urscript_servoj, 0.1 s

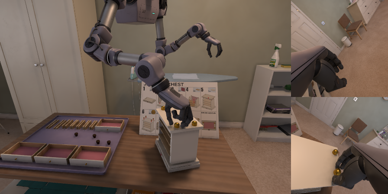R joints -5 38 91 46 -50 -16, 453 -476 1032, -1 -2 -100, 97 23 -1, 26, tips 15 27 124, 22 67 125, 5 67 125, -11 40 66, -27 38 59. L joints -3 8 129 6 -83 0, 447 299 1191, 10 6 -99, -99 8 -10, 25, tips 15 -27 124, 22 -67 125, 5 -66 125, -13 -67 122, -32 -68 110. Torso joints 734. Base. Camera 620 -991 1329, -47 81 -35, 87 50 -2
servoj([-0.0786, 0.6567, 1.5845, 0.8087, -0.8812, -0.2837]) # right
rq_move(187) # right
set_thumb([0.015, 0.027, 0.124]) # right
set_index([0.022, 0.067, 0.125]) # right
set_middle([0.005, 0.067, 0.125]) # right
set_ring([-0.011, 0.040, 0.066]) # right
set_little([-0.027, 0.038, 0.059]) # right
servoj([-0.0504, 0.1441, 2.2537, 0.0972, -1.4501, -0.0087]) # left
rq_move(189) # left
set_thumb([0.015, -0.027, 0.124]) # left
set_index([0.022, -0.067, 0.125]) # left
set_middle([0.005, -0.066, 0.125]) # left
set_ring([-0.013, -0.067, 0.122]) # left
set_little([-0.032, -0.068, 0.110]) # left
set_torso([0.734])
set_base([0.000, 0.000, 0.0000])

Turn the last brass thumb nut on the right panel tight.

servoj([0.0590, 0.7160, 1.4132, 1.2167, -1.0788, -0.9235]) # right
rq_move(188) # right
set_thumb([0.015, 0.026, 0.124]) # right
set_index([0.023, 0.068, 0.125]) # right
servoj([-0.0493, 0.1440, 2.2531, 0.0963, -1.4504, -0.0092]) # left
set_index([0.022, -0.067, 0.126]) # left
set_base([0.000, 0.000, -0.0004])
